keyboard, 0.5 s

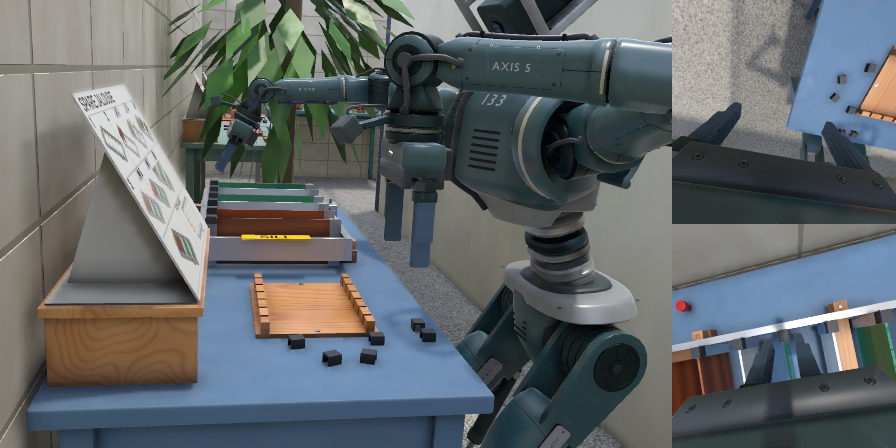R -272 239 1626, -45 89 -8, -18 0 98, 28. L 92 192 757, 1 100 -1, -16 1 99, 110. Base. Camera 417, 1 22 97, 100 -5 0

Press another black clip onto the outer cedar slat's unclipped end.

R> d48 f14 s140 i1 q2 l6
